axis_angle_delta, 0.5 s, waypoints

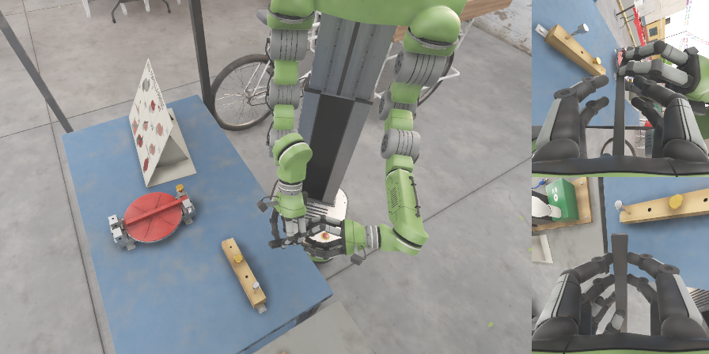R 608 -50 997, 45 14 -88, -64 -64 -42, 13, tips 18 -15 146, 18 15 146, -18 15 146, -18 -15 146. L 585 6 996, 15 -95 -27, -30 -31 90, 33, tips 18 25 147, 18 -24 147, -18 -25 147, -18 25 147. Base. Camera 1004 -30 1768, -60 -14 -79, -27 96 4

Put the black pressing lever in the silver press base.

right position: 0.0 0.0 0.1; rotation: 0.82 0.56 0.13 0.2; gripper: 0.0; thumb: 0.0 2.5 -1.3; index: 0.0 -3.7 -2.3; middle: 0.0 -3.7 -2.3; ring: 0.0 3.7 -2.3
left position: -0.2 0.9 0.3; gripper: 3.6; thumb: 0.0 0.1 0.0; index: 0.0 -0.2 0.0; middle: 0.0 -0.2 0.0; ring: 0.0 0.2 0.0
base: 0.0 0.0 0.0
